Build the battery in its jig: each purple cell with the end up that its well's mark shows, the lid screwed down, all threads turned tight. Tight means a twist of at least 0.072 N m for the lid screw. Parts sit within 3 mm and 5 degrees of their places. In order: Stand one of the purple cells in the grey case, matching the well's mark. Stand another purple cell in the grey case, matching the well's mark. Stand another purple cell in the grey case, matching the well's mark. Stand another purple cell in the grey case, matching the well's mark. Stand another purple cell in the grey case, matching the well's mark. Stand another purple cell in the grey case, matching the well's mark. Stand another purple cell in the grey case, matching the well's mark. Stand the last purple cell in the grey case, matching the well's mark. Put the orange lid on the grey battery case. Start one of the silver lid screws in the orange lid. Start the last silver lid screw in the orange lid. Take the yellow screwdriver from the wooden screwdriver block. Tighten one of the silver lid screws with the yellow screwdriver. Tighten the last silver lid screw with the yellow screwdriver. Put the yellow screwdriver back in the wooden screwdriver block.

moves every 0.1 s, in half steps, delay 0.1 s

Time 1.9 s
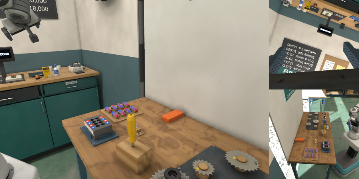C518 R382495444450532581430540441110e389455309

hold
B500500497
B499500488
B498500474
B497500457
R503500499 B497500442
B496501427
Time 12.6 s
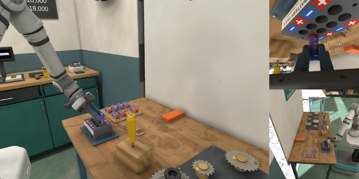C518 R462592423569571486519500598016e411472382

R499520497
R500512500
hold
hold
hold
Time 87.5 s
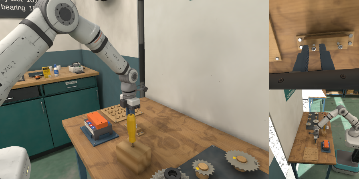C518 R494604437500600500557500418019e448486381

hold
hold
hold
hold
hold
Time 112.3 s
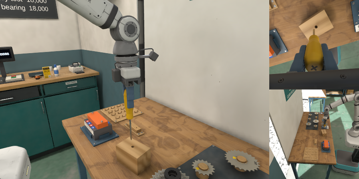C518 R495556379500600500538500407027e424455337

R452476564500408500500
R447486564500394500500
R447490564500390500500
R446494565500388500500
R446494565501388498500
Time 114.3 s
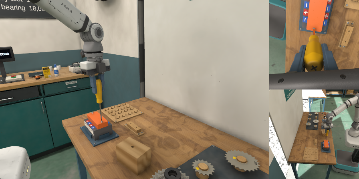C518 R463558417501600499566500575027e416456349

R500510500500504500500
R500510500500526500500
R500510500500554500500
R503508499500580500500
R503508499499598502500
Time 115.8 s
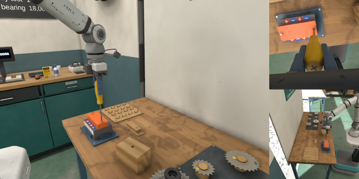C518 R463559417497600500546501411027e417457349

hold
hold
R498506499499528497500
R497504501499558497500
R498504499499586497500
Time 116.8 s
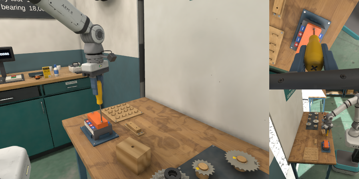C518 R463559417499600501439500421027e417456349

R500504500500612500500
R500504500500612500500
R500504500500612500500
R500504500500608500500
R500504500500596500500
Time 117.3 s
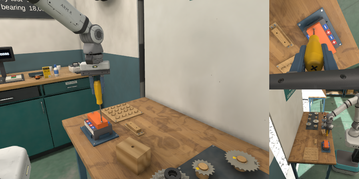C518 R463559417500600502400500505027e416456348

R501504498499578502500
R501504498499546502500
R500504500500520500500
hold
R500504500
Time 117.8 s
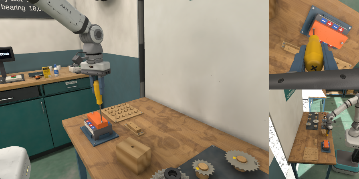C518 R463559417501600502409500541027e416456348

hold
R500496500
R500490500500494500500
R500490500500468500500
R500494500500436500500
R500498500500406500500
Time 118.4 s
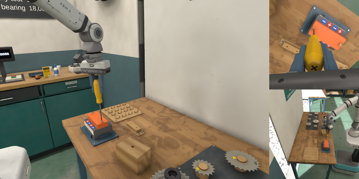C518 R463557417500600502404500527027e416456348

R500500500500388500500
R499500497501380498500
R501500498501378498500
R500498500498378499500
R500498500498376499500
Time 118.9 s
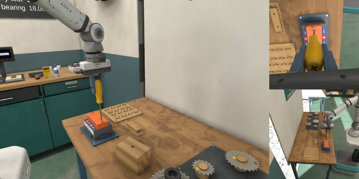C518 R463557417499600502425500434027e416456347

R500500500500376500500
R499500497500376500500
R500500500500376500500
R500500500499376497500
R500498500499378497500
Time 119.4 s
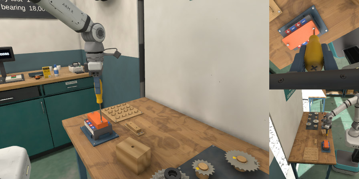C518 R463557417498600500523500403027e417456349

R500498500498378499500
R500500500500376500500
R502500501500376500500
R500498500500376500500
R500498500498376499500
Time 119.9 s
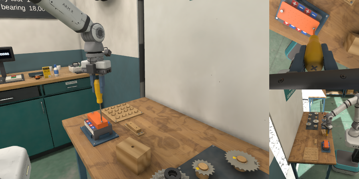C518 R463557417499600498597500475027e417456349

R500500500499376497500
R500500500501376498500
R500498500500378500500
R500500500500380500500
R500500500500394500500
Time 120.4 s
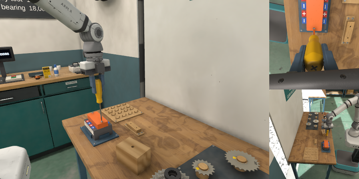C518 R463557417501600499568500573027e416456349

R498500499501414498500
R500506500501448498500
R500512500500484500500
R500510500500528500500
R500506500500564500500
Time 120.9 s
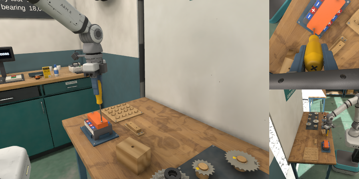C518 R463558417502600500525500597027e416456349

R500506500500594500500
R502504501499614502500
R501504498499624502500
R501504498500626500500
R501504498500626500500
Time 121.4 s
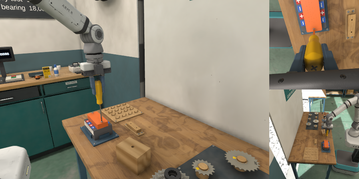C518 R463559417501600498591500541027e417456349

R501504498500626500500
R501504498499624502500
R500504500500624500500
R498504499500626500500
R498504499500626500500
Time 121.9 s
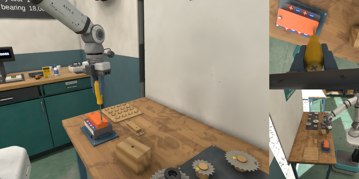C518 R463559417499600499579500439027e417457350

R501504498501626503500
R500504500501626503500
R500504500499626502500
R497504501500626500500
R498504499500626500500
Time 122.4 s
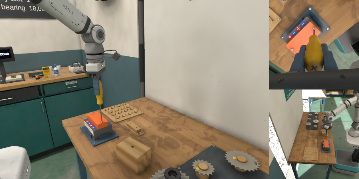C518 R463559417498600500483500402027e417456349

R500504500500624500500
R500504500501624503500
R500504500501626503500
R500504500500626500500
R499504502500622500500
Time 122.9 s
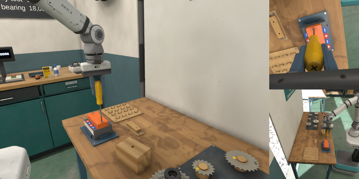C518 R463559417500600502402500480027e416456348

R499504502500608500500
R500504500500588500500
R500504500500554500500
hold
hold
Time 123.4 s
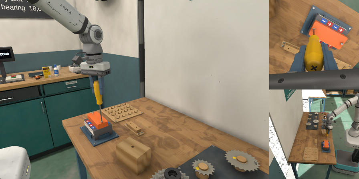C518 R463559417501600502408500540027e416456348

hold
R500496500
R500490500500496500500
R500490500500470500500
R500494500500438500500
R500498500500406500500
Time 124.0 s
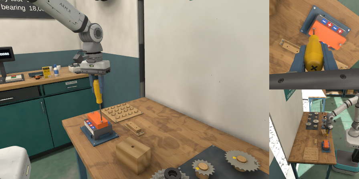C518 R463558417501600502404500528027e416456347

R500500500500388500500
R500500500498380499500
R500500500498378499500
R500500500500376500500
R499498497500376500500
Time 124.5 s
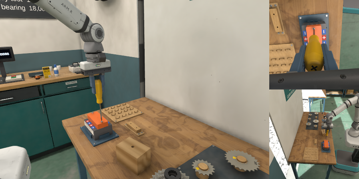C518 R463558417499600501424500435027e416456348

R501498498501376498500
R500500500501376498500
R500500500500376500500
R500500500498376499500
R500498500498376499500
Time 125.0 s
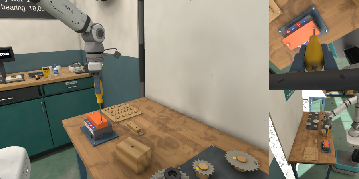C518 R463558417498600500523500403027e417456348

R500500500498378499500
R500500500500378500500
R500500500501376498500
R500498500501376498500
R500498500499376497500
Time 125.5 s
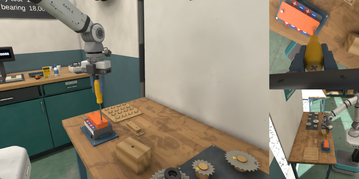C518 R463558417500600498597500475027e417456349

R500500500498376499500
R500500500498376499500
R500498500500378500500
R500498500500380500500
R500500500500394500500
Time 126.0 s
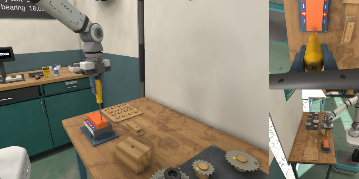C518 R463557417501600499568500574027e416456349

R500502500501414498500
R500506500501448498500
R500510500500484500500
R500510500500528500500
R500506500500564500500
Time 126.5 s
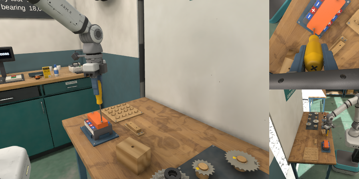C518 R463559417502600499530500595027e416456349

R501506498500594500500
R501504498499614502500
R501504498499624502500
R500504500500626500500
R500504500500626500500
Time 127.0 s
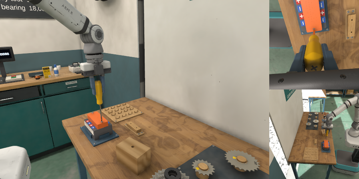C518 R463559417501600499591500541027e417456349

R501504498499626502500
R501504498501626503500
R499504497500626500500
R498504499500624500500
R500504500499624502500
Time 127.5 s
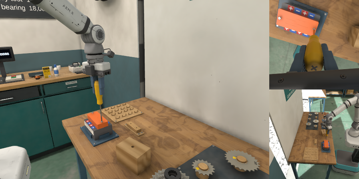C518 R463559417499600499579500439027e417456349

R500504500499626502500
R500504500499626502500
R498504499500626500500
R498504499502626501500
R498504499502626501500
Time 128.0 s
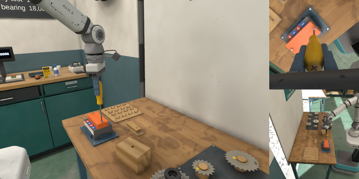C518 R463559417498600501483500401027e417456349

R500504500499626502500
R499504502499626502500
R500504500499626502500
R500504500502626501500
R500504500502622501500
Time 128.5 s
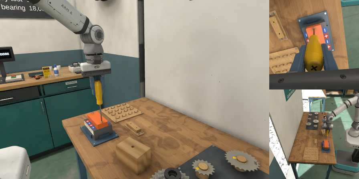C518 R463559417500600502405500469027e416456348

R499504502500608500500
R499504502500588500500
R500504500500554500500
hold
hold
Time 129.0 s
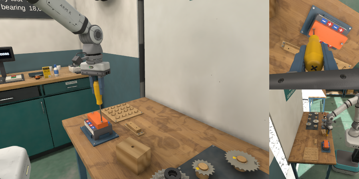C518 R463559417501600502408500540027e416456348

hold
R500496500
R500490500500496500500
R500490500500470500500
R500496500500438500500
R500500500498406499500
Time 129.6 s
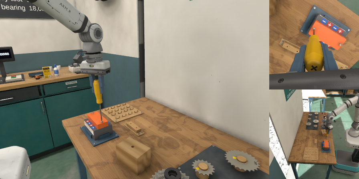C518 R463558417501600502402500521027e416456347

R500500500498388499500
R498498499500378500500
R500498500500378500500
R501498498500376500500
R500500500498376499500
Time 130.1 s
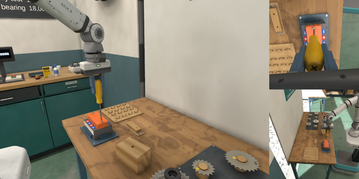C518 R463558417499600501432500427027e416456348

R500500500500376500500
R500500500500378500500
R501500498500378500500
R500498500499376497500
R500498500499376497500
